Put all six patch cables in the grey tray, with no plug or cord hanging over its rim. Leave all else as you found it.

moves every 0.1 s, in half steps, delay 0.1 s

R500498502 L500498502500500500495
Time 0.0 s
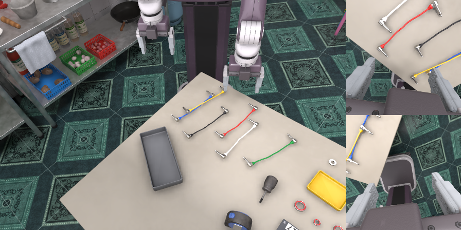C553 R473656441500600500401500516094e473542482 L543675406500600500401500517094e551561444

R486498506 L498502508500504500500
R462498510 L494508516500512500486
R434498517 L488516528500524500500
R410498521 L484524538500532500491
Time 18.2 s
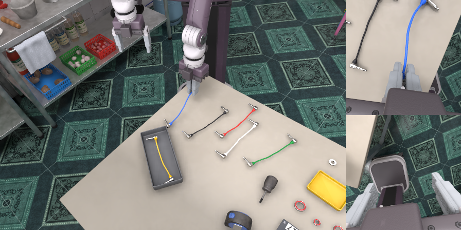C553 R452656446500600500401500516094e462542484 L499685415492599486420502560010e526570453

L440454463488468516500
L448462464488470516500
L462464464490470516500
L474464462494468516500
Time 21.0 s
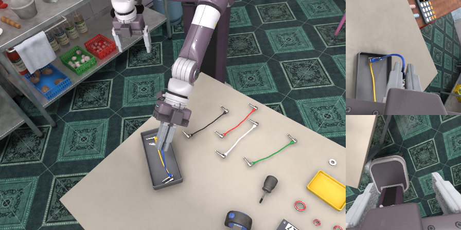C553 R452656446500600500401500516094e462542485 L475669346463565433415447496010e528605441

L483538562524502490500
L481532570526502490500
L479536576526502494500
L477546578522504496500
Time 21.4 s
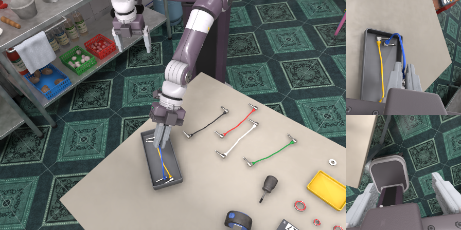C553 R452656446500600500401500516094e462542485 L471679357467577445412454488010e524607443

L479558568512504500500
L482566554504502504500
L488566538500500506500
L494560528
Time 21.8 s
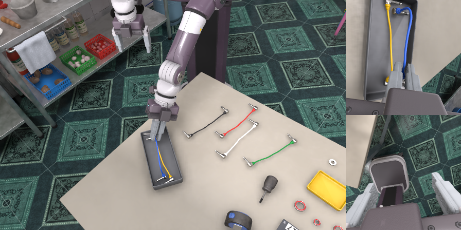C553 R452656446500600500401500516094e462542484 L466691371466582453412456486010e521608446

L498542516498502504500
L500524508498500502514
L502508504
hold
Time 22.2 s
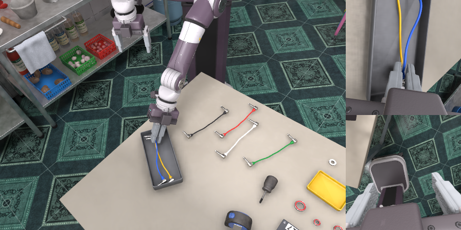C553 R452656446500600500401500516094e462542484 L465701375464581453413453486015e520616448

hold
L502498502
hold
hold
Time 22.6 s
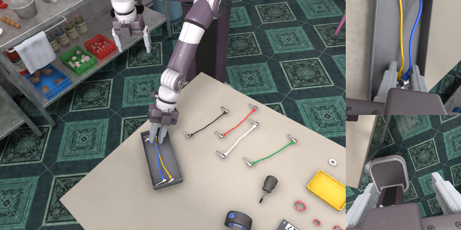C553 R452656446500600500401500516094e462542484 L465702375465581453412454486024e520616448

hold
hold
L508482506
L518462514502502500500
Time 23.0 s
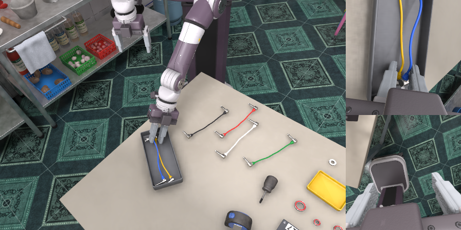C553 R452656446500600500401500516094e462542484 L465702375465581453412454486024e520616448

L532440522510502492500
L546430530516504484503
L558440535516514478500
R502498502 L568464537512524476504
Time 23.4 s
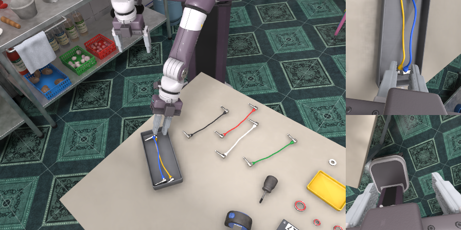C553 R452656446500600500401500516094e462542484 L471691379468585458410459485024e521598447

L568488533510528478500
L564502529508530478500
L562508527506530480500
L560506527504530482504
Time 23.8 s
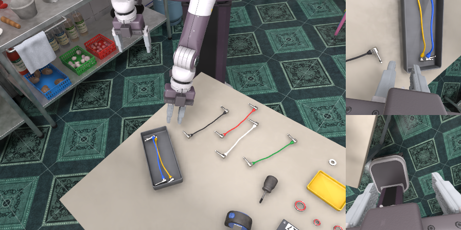C553 R452656446500600500401500516094e462542484 L484687386476592469403475501028e526587446

L560508529502530484500
L560508529502530486500
L560508527504530484500
L560506527506532484504
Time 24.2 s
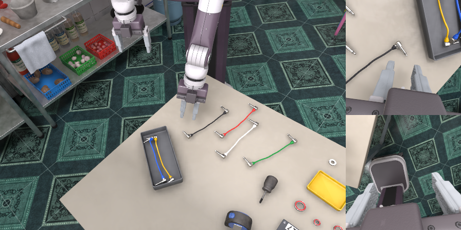C553 R452656446500600500401500516094e462542484 L497689391480595475404486523032e531583445

L560508527506532484500
L560508527506532486500
L560508527508532486500
L560508529510532484504
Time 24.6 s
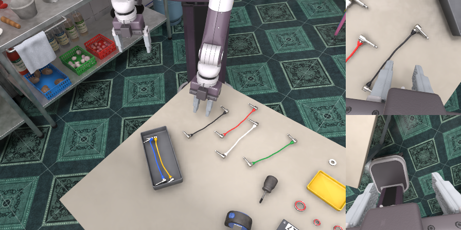C553 R452656446500600500401500516094e462542484 L510691396486597482411495545036e536580445

L558508527510530484500
L554506526512530486500
L550506524512528488500
L544506522510524490500
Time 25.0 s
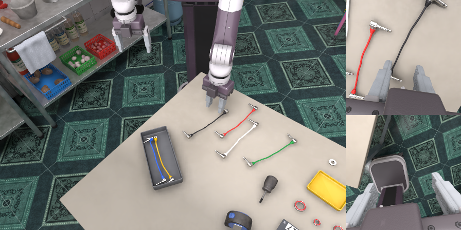C553 R452656446500600500401500516094e462542484 L522693402494599492423500564040e540579443

L536504518508518492500
L528502514506514494503
L518500510504510496500
L512500508502506498500
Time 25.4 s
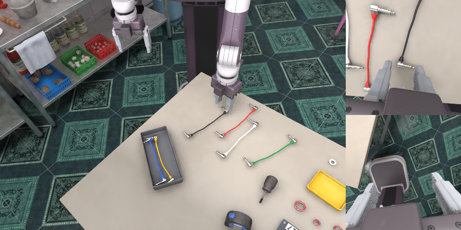C553 R452656446500600500401500516094e462542484 L530695405499600499434500575043e543579442

L506500504502502498500
hold
hold
hold
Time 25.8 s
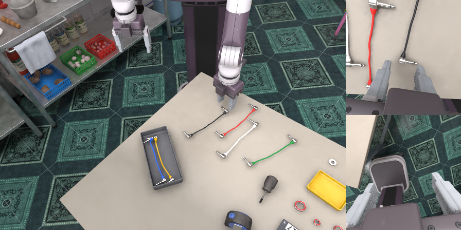C553 R452656446500600500401500516094e462542484 L531695406500600500436500577043e544579442

L492520496500504500486
L486542490498506500500
L488552490
L492548496500502500500
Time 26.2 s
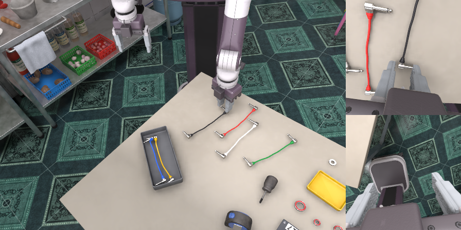C553 R452656446500600500401500516094e462542484 L530699405500600500438500578029e542584441

L496534500
L500520502
L500508502
hold
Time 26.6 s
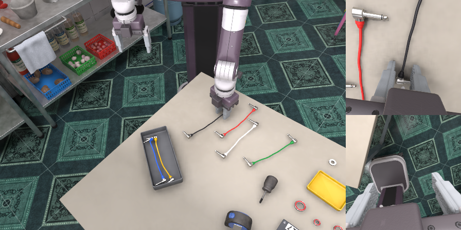C553 R452656446500600500401500516094e462542484 L528707404501600500438500579029e541592440

hold
L502498500498502502472
hold
L500498502500500500500
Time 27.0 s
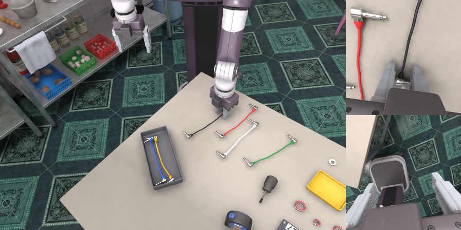C553 R452656446500600500401500516094e462542484 L528708404500600500439500579020e542592440

hold
hold
hold
L484472492498494502500
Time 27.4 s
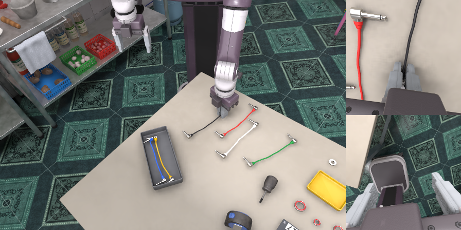C553 R452656446500600500401500516094e462542484 L528708404500600500439500579010e541592440

L464446480494490504500
L448426472490482506500
L440420471488474508500
L434416467486470512500
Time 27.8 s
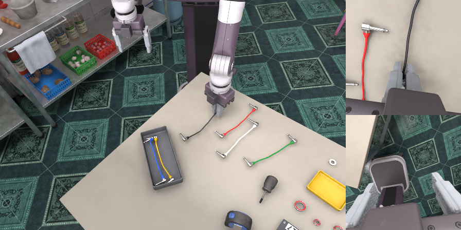C553 R452656446500600500401500516094e462542484 L522698400498600495433502574010e539585442

L432418463486468514500
L432430461486468514500
L432444463486468514500
L438454465486468516500
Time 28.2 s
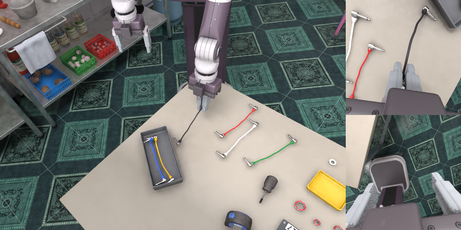C553 R452656446500600500401500516094e462542484 L507682392491598484417502556010e534576445

L446460468488468518500
L458464472488468518500
L468464472488470520500
L476460472488470520500
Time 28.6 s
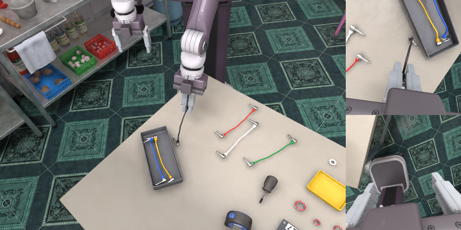C553 R452656446500600500401500516094e462542484 L495673385485595472406495535010e531574447

L480456470488470520500
L478446460490470522500
L472440448490472522500
L467454438490472522500
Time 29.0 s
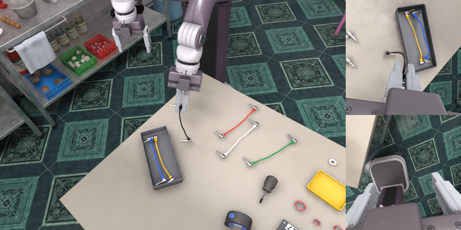C553 R452656446500600500401500516094e462542484 L489664378478589461403482514010e531571449

L463474430490474524500
L465490426490476524500
L467496428488480522500
L473498438486484520500
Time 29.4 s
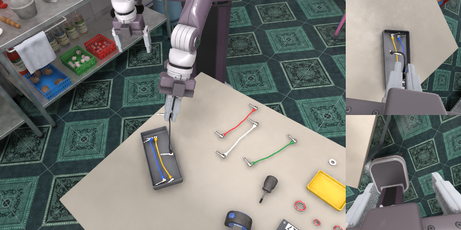C553 R452656446500600500401500516094e462542484 L481657363472583451406466496010e529578445

L480498450486488518500
L484498460490492512500
L488498470494496506500
L496498484
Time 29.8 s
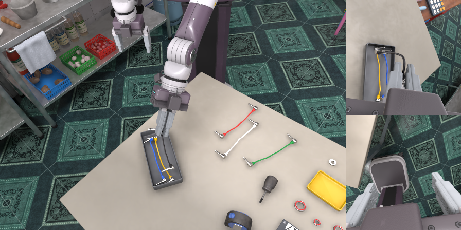C553 R452656446500600500401500516094e462542485 L476657351468575443412455490010e527591442

L502498496498500502500
hold
hold
L502498502
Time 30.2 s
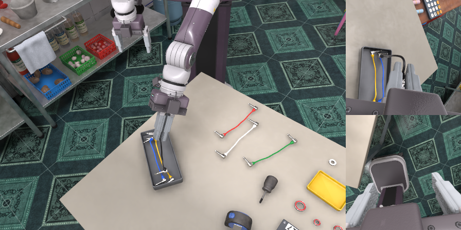C553 R452656446500600500401500516094e462542485 L475657349467574441412453490010e527595441

hold
L502502502
L504520498492500504500
L504540494484500508500
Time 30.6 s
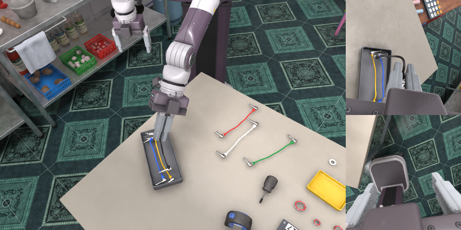C553 R452656446500600500401500516094e462542485 L475658349467574441412453490010e527596441

L506560492486500506500
L504570498496500502500
L496564522510500496500
L486550550520502492500
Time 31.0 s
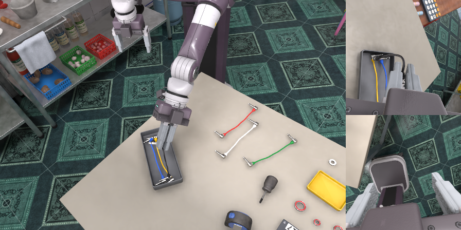C553 R452656446500600500401500516094e462542485 L475669347465569437414450493010e528606441

L483538568524502490500
L481532578526502492500
L481538582526502494500
L481550578522502496500
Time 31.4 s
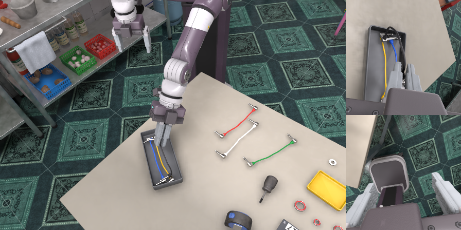C553 R452656446500600500401500516094e462542485 L472679359469580449411457487010e524606443

L485562566514502500500
L486566552
L492564538502502504500
L496556524
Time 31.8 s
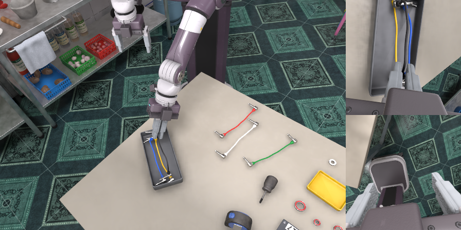C553 R452656446500600500401500516094e462542484 L468692373469585458410459483010e521608446

L498540514
L500520508498500502514
L502506504
L502500502500500500500
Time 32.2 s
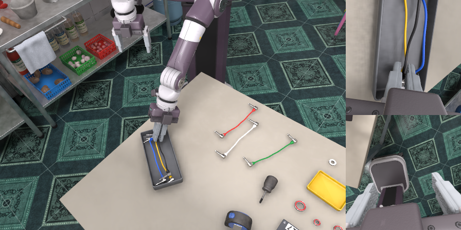C553 R452656446500600500401500516094e462542484 L467701376468585458411458484023e521615448

hold
hold
hold
L508480508
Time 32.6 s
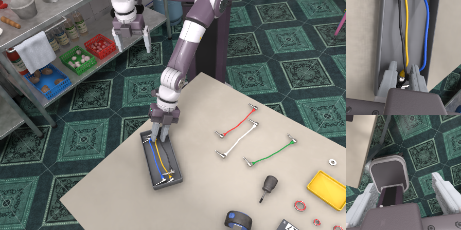C553 R452656446500600500401500516094e462542484 L467701376468585458411458484024e521615448

L518460514
L534436520506502494500
L552426528514506486503
L574442531514516480500
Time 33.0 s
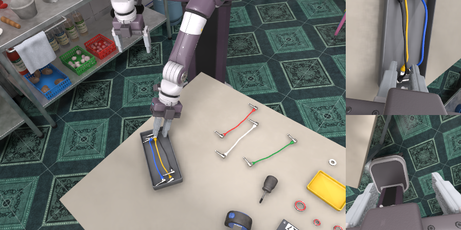C553 R452656446500600500401500516094e462542484 L470694378469586459410459484024e521603447

L592472533510524478500
L598494535510530478500
L598504533510532478504
L598508531508534478500
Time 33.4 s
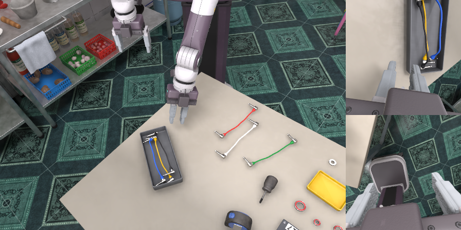C553 R452656446500600500401500516094e462542484 L488687385476592470404474496027e528586446

L598508531506534480500
L596508533506532482500
L596510533508532482504
L598510533506534484500
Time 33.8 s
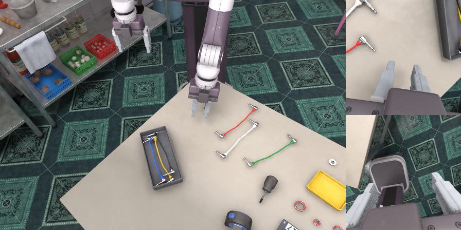C553 R452656446500600500401500516094e462542484 L508689391483596479403487519031e537581445

L598510531504534488503
L598508531504536488500
L596508533506534486500
L594508533510534486500
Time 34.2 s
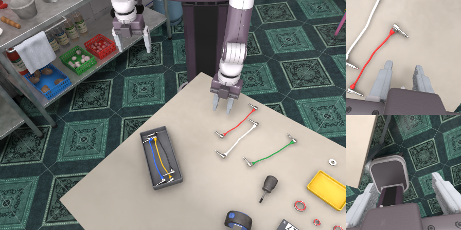C553 R452656446500600500401500516094e462542484 L528691397488598485410495543038e547578444

L592510531512534486503
L584508527512530486500
L572506525510526488500
L558504519508520492500
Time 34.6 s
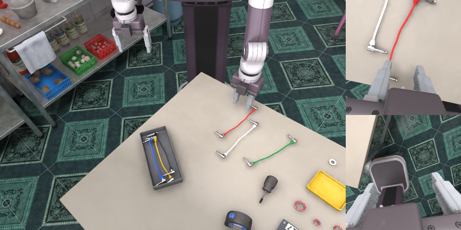C553 R452656446500600500401500516094e462542484 L547693403495600494422500563041e556577443

L546504516506516494500
L532502512504512494500
L520500508504508496500
hold
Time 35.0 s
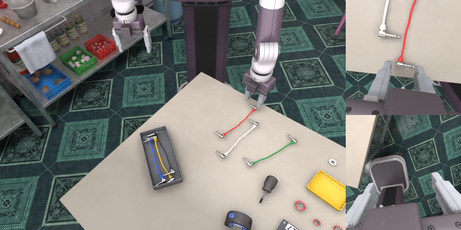C553 R452656446500600500401500516094e462542484 L557695406499600499431500572041e561577442

hold
hold
hold
L496522496500502500488
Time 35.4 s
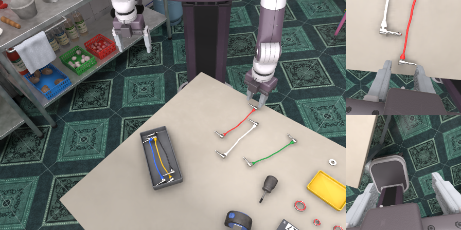C553 R452656446500600500401500516094e462542484 L558695406500600500432500573041e561577442

L492544490500506500500
L492552492498506500500
L494548494498504500500
L496536498
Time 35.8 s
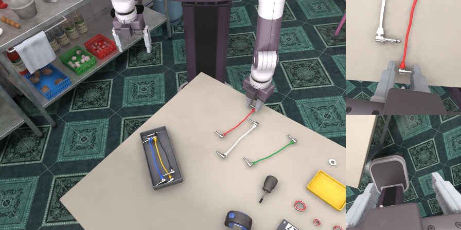C553 R452656446500600500401500516094e462542484 L557702405500600500434500575029e560585440

L498520500
L500506502
hold
hold
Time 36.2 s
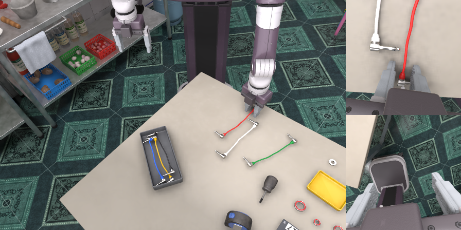C553 R452656446500600500401500516094e462542484 L556708404500600500435500576029e560590439

hold
L500500502500500500472
hold
hold
L500500502
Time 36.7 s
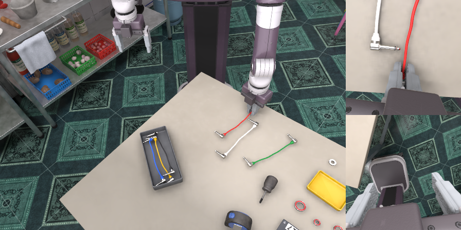C553 R452656446500600500401500516094e462542484 L557708404500600500435500576010e560590439

hold
hold
L478470486496496502500
L456438470494490504500
L444416462490482506500
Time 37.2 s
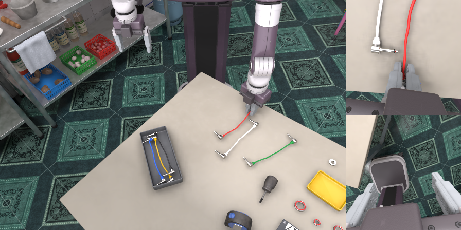C553 R452656446500600500401500516094e462542484 L553704402499600498433501574010e559588439

L438410461488474508500
L434410457486470512500
L432414455486470514500
L430430455486470514500
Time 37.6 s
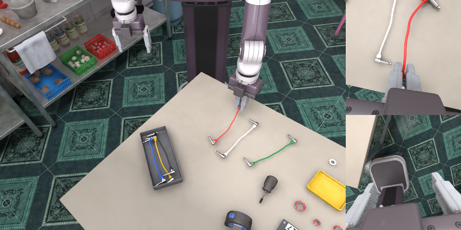C553 R452656446500600500401500516094e462542484 L540685393494599488420502560010e553576442

L430446455486468516500
L438456459486470516500
L450458466486470518500
L460458474488470518500
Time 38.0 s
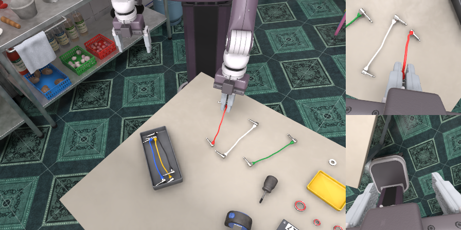C553 R452656446500600500401500516094e462542484 L526674384487596477409497540010e548570445

L462458478488470518500
L456446472488470520500
L448440468488472520500
L432446455490472520500
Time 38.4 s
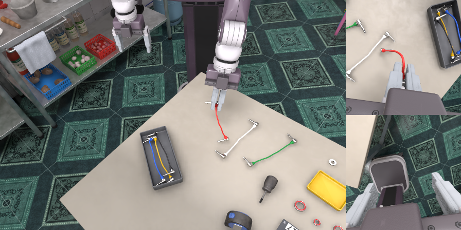C553 R452656446500600500401500516094e462542484 L516664378480592465403486519010e545566447

L415460443490474522500
L405478435490474524500
L403492433490474524500
L403498435488478522500
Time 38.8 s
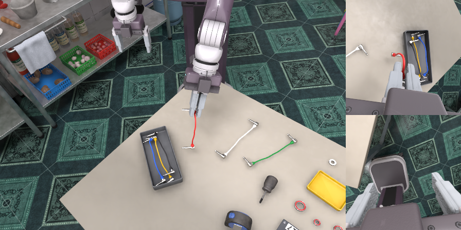C553 R452656446500600500401500516094e462542484 L498657366474586455404472501010e539569446

L407498437486482522500
L422498447486486522500
L440498459486488518500
L456498468486492514500
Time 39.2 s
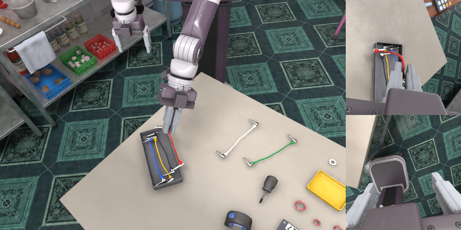C553 R452656446500600500401500516094e462542485 L480657353469578445410457491010e530585442

L468498478488496510500
L484498490
L498500498
hold
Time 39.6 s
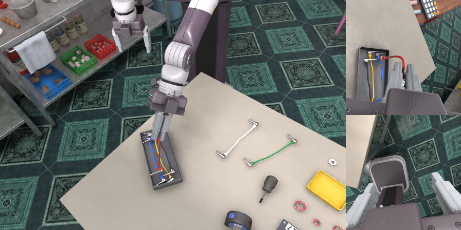C553 R452656446500600500401500516094e462542485 L473657349466572440413452491010e527595441

L504498502500500502500
hold
hold
hold
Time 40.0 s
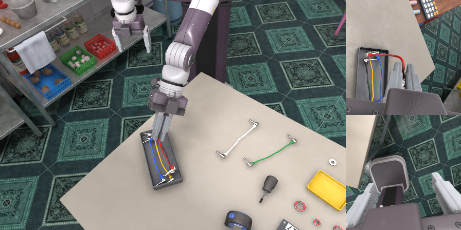C553 R452656446500600500401500516094e462542485 L474657349465572440413451491010e527595441

hold
L504522498488500506500
L506546492478500510500
L506566492482500508500
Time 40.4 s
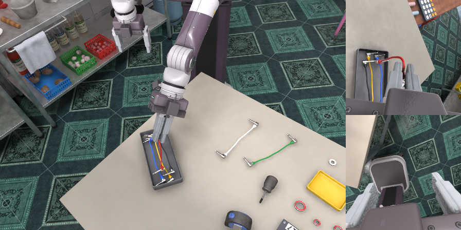C553 R452656446500600500401500516094e462542485 L474661348464568436415448494010e527596441

L502574498494500502500
L492564528510500496500
L481550562522502494500
L475544582528502492500
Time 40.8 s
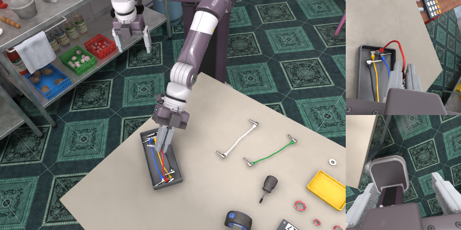C553 R452656445500600500401500516094e462542485 L473675351463568437415448494010e527608442

L473548590530504492500
L477558580524504494500
L479570564516504498500
L484574548510502502500
